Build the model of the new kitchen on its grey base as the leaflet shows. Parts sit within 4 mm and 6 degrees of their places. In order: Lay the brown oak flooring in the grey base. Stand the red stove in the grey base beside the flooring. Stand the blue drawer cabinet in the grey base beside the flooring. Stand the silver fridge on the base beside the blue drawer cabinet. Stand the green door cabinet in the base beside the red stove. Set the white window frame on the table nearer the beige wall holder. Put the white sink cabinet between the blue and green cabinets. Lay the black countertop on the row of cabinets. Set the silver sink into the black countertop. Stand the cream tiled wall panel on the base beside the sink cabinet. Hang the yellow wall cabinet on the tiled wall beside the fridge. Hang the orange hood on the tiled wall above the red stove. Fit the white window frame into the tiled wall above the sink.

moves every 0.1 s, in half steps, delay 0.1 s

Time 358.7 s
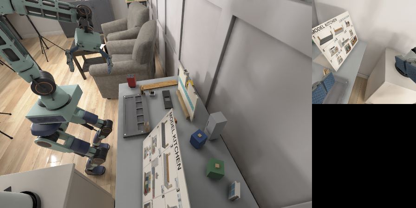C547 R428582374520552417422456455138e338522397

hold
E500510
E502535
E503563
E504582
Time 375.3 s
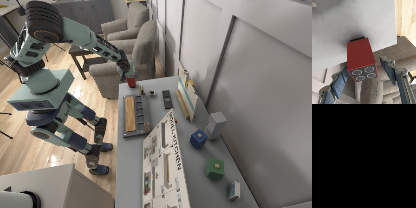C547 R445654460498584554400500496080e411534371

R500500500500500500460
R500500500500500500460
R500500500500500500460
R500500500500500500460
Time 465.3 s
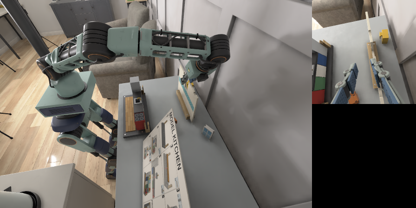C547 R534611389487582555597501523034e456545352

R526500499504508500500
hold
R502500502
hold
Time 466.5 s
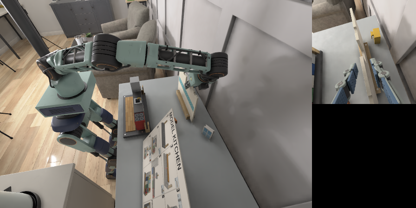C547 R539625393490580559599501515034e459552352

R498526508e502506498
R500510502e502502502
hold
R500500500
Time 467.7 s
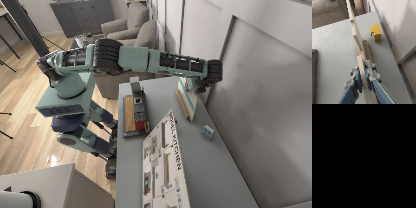C547 R539632395491581558599500515007e459554351

R498466500
R490436498
R478414495
R449414488
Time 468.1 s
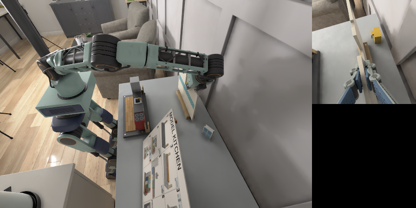C547 R538625395491581558599500515007e458550352

R421434485
R403456482502498502500e420424455
R397470480
R393482478
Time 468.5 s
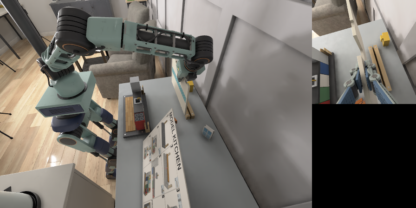C547 R523610392492581558599499515007e443532345

R391486479
R391490479e413448486
R393494478e413452490
R395496480e420456499
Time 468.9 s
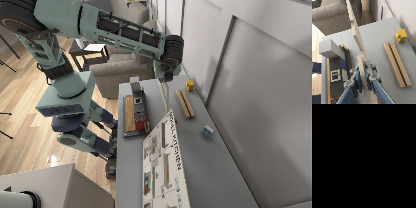C547 R499607387492581558599499515007e423518340

R405498482e428462505
R429500485
R456500490
R480500495
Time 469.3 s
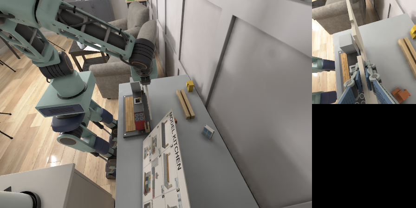C547 R479606384492581558599499515007e407509341

R494498498
R500498500
hold
R498500500
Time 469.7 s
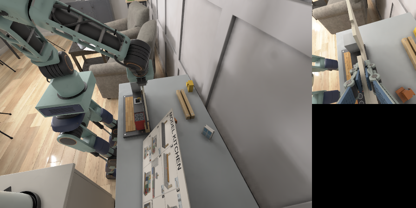C547 R476606383490580559599500516007e406508342

R490500496
R484500495502502500500
R488502495
R496506498
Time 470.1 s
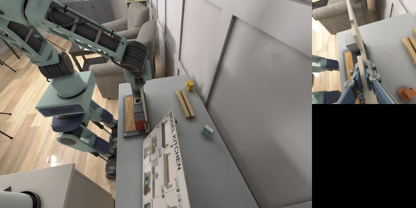C547 R474606382491580559599500515007e404507342

R500516500
R500524500
R500542498
R500560498e521528471
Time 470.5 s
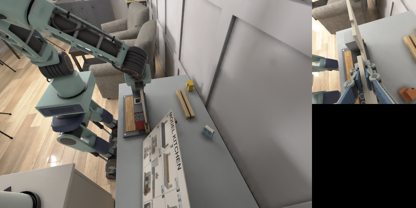C547 R474611382491580559599500515007e405508341

R502568500e525534467
R500566500e525532471
R500550500e519524479
R500530498e512516490
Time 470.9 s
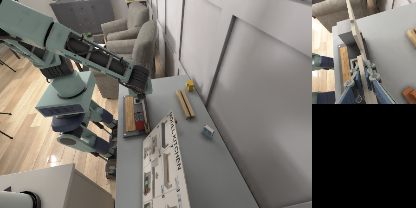C547 R474626382491580559599500515007e411515335

R500512498e504506496
Re500502498
hold
R500502500
R500502500498500500513
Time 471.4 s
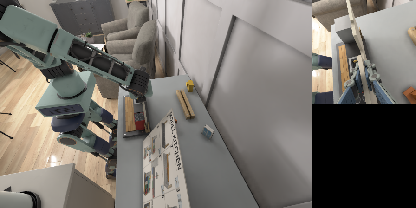C547 R474628382491580559599500515007e412517333

hold
hold
hold
R500498500
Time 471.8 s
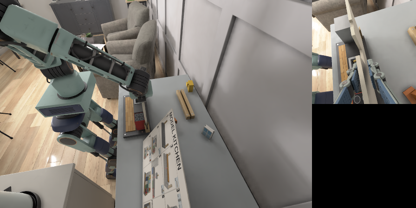C547 R474628382491580559599500515020e412517333

R502486496
R502468490
R503442482
R505420480e469470521
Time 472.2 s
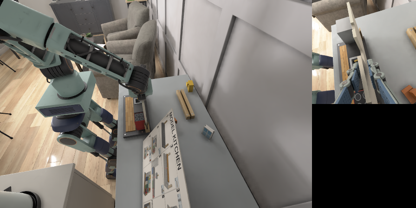C547 R474624381491580559599500515020e411515335

R512412501e477470529
R523422529500500500500e493474534
R542450558e521488529
R559482574498502500500e547504518
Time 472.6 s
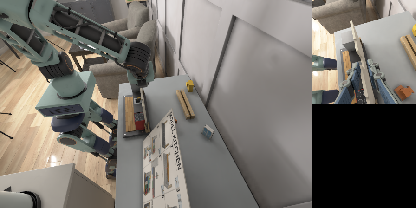C547 R478606383492581558599500515020e406509341

R571506575498502500500
R575518569496502500536
R577528561494504498500
R578532557494506496500
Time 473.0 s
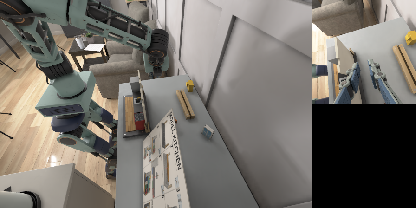C547 R494608399491583556599501514027e419512345

R580536553492506496500e571534525
R582542549490508498500e571538531
R582546547490508498500e572542537
R580546543490506496500
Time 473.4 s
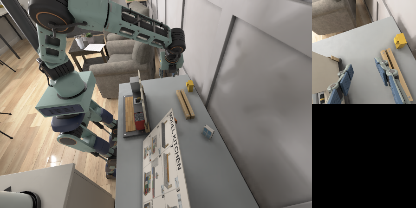C547 R512616410494586551600501509056e436519351

R580548543492506496500
R580552545
R578556545496504498500
R574558545496504498500
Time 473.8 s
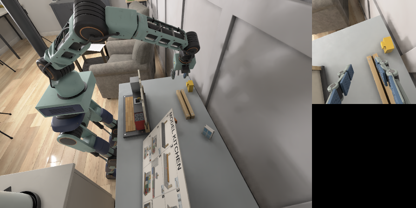C547 R529627420496588546600501507056e452531361

R570556549496504496500
R568556551496504496500
R562554553496504498500
R552550550496502498500
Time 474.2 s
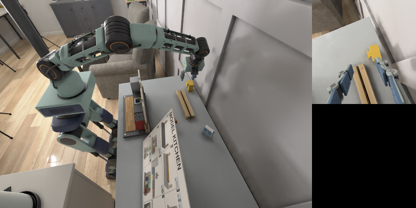C547 R544639431497590544600501504056e464547374

R536540537
R519528523498502498500
R508514508
hold
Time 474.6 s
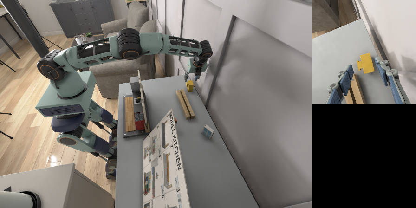C547 R550647438498591542600501504056e470560386

hold
hold
R500514502
R500530506
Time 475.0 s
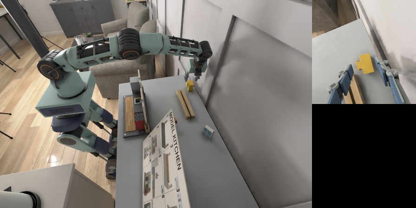C547 R551647438498591542600500503056e470561386

R498550510e504530498
R501558512
R500550510
R500532508500500498460
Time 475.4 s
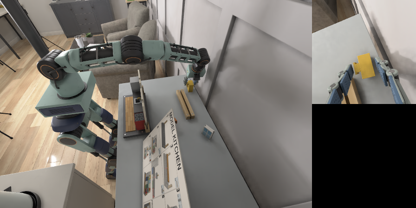C547 R551658440498591542600500503056e471567387

R500514504500500498460
R500504500500500500460
R500500500500500500460
R500500500500500500490
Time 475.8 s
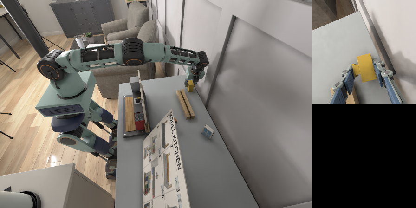C547 R551661441499591542600500503042e472570387

R500500500500500500490
R498496500500500500490
R492482498500494500500
R484466495500486500500
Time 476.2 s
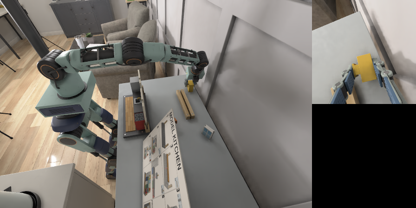C547 R550660441498591542600500504042e472569387

R474458489500472500500
R463458486500460500500
R461464488500456500500
R461468488500454500500
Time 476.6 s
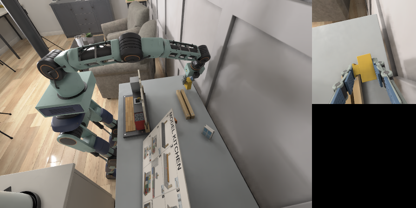C547 R544651439489591540596499527042e471564385

R461472486500454502500
R459468486500454502500
R455462486500454500500
R451456484500454500500
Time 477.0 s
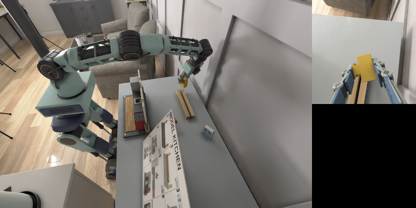C547 R535645436476591534581499559042e470562386

R445452480500454500500
R441448480500454502500e485456485
R441442480500454502500e483456487
R441442482500454500500e482450491
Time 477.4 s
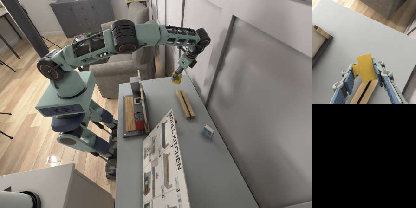C547 R523634432466591524556499583042e468552383

R439442485498454500500e478448491
R439442483498456502500
R437444483500454502500
R437446483500454502500
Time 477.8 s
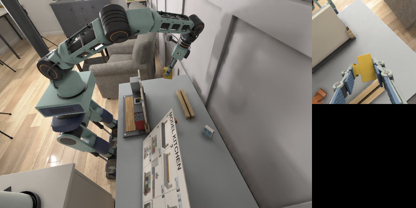C547 R510621428460591510524500597042e463541381

R437448483500454502500
R437452483500454500500
R439458481498456500500
R439460483498456502500
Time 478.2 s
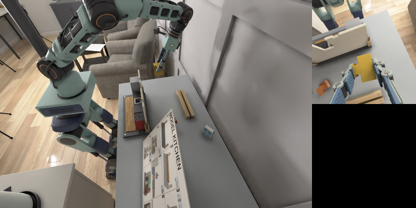C547 R496610424459591496489500599042e455528379

R441466480498456502500e466462489
R443468480500454502500e463464486
R445472478500454502500
R447478480500456502500
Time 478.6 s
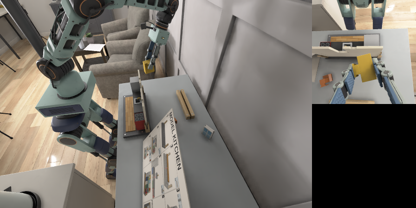C547 R483602420463591482456500590042e446519377

R451484480498456500500
R455488480498456500500
R457494482500454502500e466474489
R461498482500454502500e467478487
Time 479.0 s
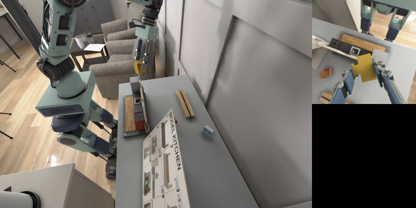C547 R473599415472591469428501569042e437510375

R467504481500454500500e468480489
R471508483500456500500
R477512483500456500500
R483516483500456500500
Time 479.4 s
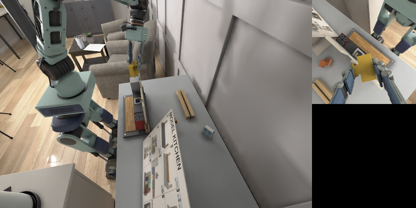C547 R465600412484591461408501540042e429506373

R487520487500456502500
R492522488498456502500
R500526490500456500500e493500484
R504528490500458500500e499504482
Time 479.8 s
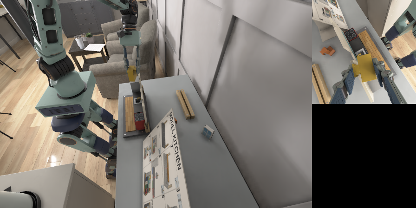C547 R463605409497590457400500506042e424503371

R508526492500468500500e503506486
R508524496500480500500
R506514498500490500500
hold
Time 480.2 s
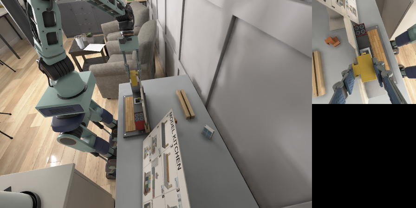C547 R465611407506590458401500485042e425504368

hold
hold
R510504504
R520512505
R516518503500500502500
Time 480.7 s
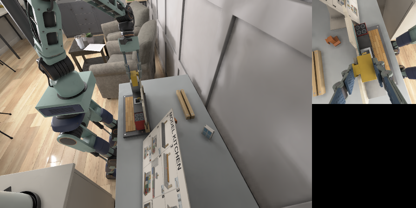C547 R466611407507590458401500485042e426505368

R504522500
R498522500
R498520502
R500520500
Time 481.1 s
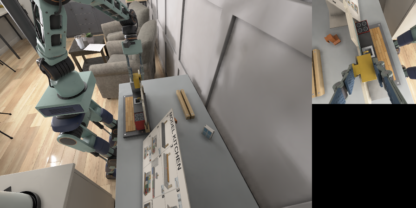C547 R467616408506590458401499485042e430507369

R498520498
R498516500
R500514500
R500508500502500500500
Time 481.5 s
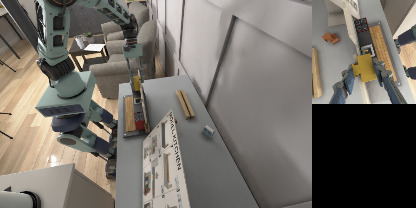C547 R467620407506590458401499484042e433509370

hold
hold
hold
R500502500
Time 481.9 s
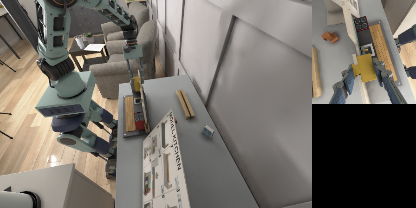C547 R467621408506591458401500484042e433509369

R500504500500500500513
hold
hold
hold
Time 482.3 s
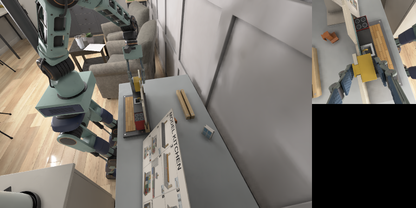C547 R467621408506591458401500484055e433509369

R500498500
R500484504e498498498
R502468504e488492497
R514450491498498500500e474484493
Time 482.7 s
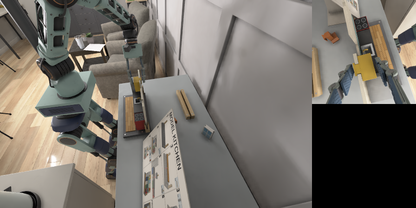C547 R467619408506591458401500484055e433509369

R533440477496494498500e467484487
R558456460496494498500e485498481
R578482449496494500509e509514476
R588508444496494500500e529528477
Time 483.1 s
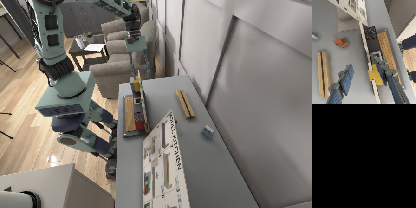C547 R477609402508590457402500481055e428507366

R586528446496494498500e537534478
R578546449496490496500e541538480
R570562449494488496500
R558574450492486496500
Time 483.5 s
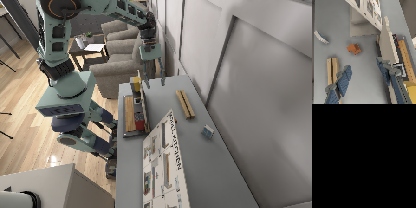C547 R494616389511588455403499475064e436514361

R552580452492486496500
R546584452492484494500e537548482
R540586452492482494500e533548481
R534584455492480494500e529546483
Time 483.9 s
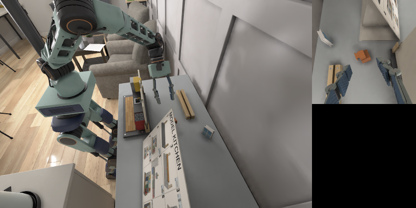C547 R504631380516585451406499467064e445524358

R530576459492480494500e523540485
R521558467494486494500e518530489
R513536479498492496500
R506516492
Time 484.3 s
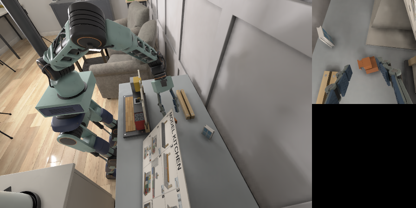C547 R511648370526582448411500455064e450533355

hold
R500500500
hold
R500502498
R502512494
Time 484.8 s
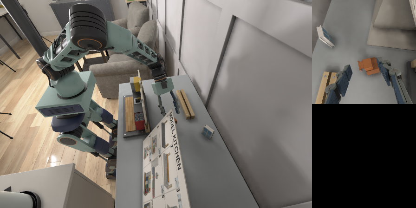C547 R512649369527582449411500454064e451534354

R505526488500498500500
R509544484
R509556484e520542491
R507548488e518538491
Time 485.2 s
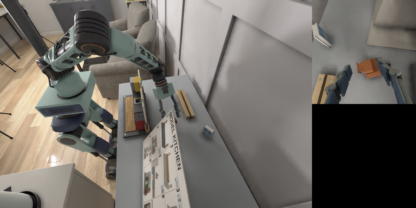C547 R513655366527582449412500453064e452537353

R506532492
R502514496
hold
hold
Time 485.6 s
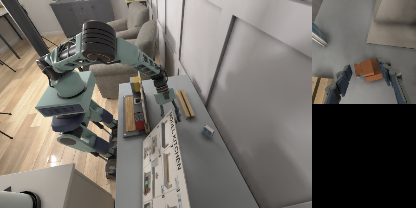C547 R514662364527581449412500453064e455543352

R500498500500500500460
R500500500500500500460
R500500500500500500460
R500500500500500500460
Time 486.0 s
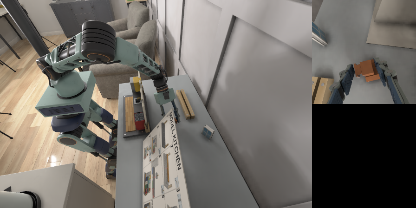C547 R514662364527581449412500453045e455543352

R500500500500500500461
hold
R500498500
R500486500
